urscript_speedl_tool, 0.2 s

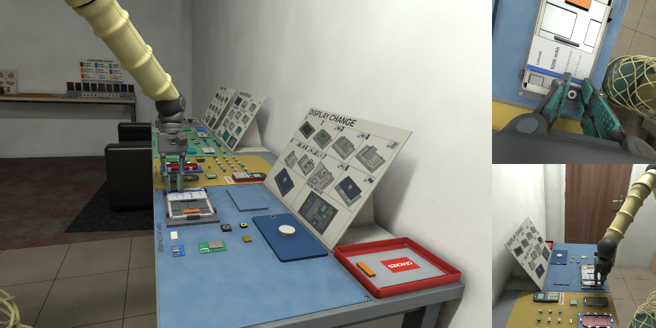R -194 315 809, 7 97 -23, -95 0 -30, 21. Base. Camera 354, 2 29 96, 100 -5 0

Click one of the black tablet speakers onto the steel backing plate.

speedl(in_tool([0.000, 0.000, 0.000, 0.00, -0.02, 0.00]), a=5)
rq_move(173)
set_base([0.000, 0.000, 0.00])
